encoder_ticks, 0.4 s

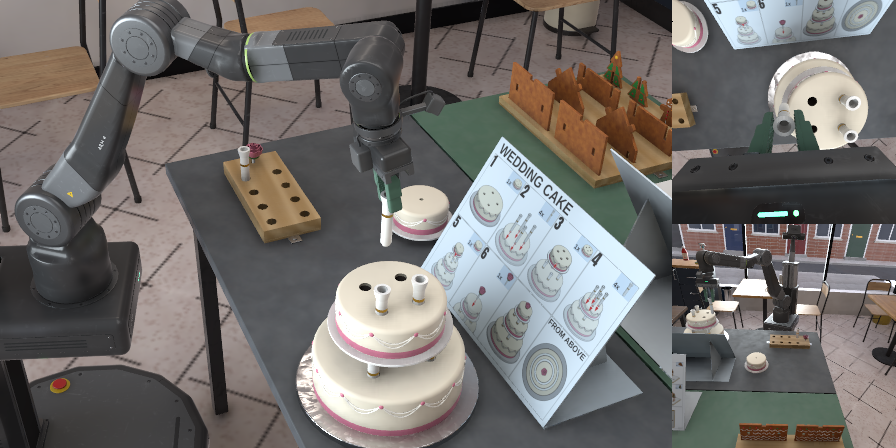R joints 21 39 39 6 95 -38, 631 -256 1090, 16 6 -99, 32 -95 0, 24. Torso joints 343. Base. Camera 465 -1424 1913, 6 80 -60, 100 -7 0
2281,2489,2491,2121,3127,1611,24,343,0,0,2048

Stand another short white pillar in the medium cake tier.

2326,2567,2373,2126,3168,1573,19,343,0,0,2048
